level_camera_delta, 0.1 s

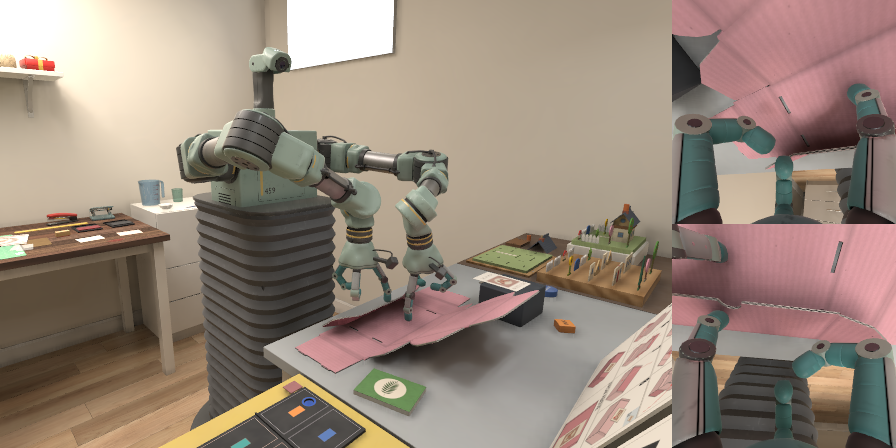R 55 388 879, 0 100 2, -94 1 -34, 59, tips 0 -75 148, 16 9 109, -17 9 108. L 229 399 924, 20 96 17, -67 26 -69, 64, tips 0 83 146, 17 -9 108, -16 -9 108. Base. Camera 1236, 0 22 97, 100 -1 0

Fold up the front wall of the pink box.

R508510487499499501504t500493498i500500500m500500500 L498510504506502498499t500499501i500500500m500500500 B500500500
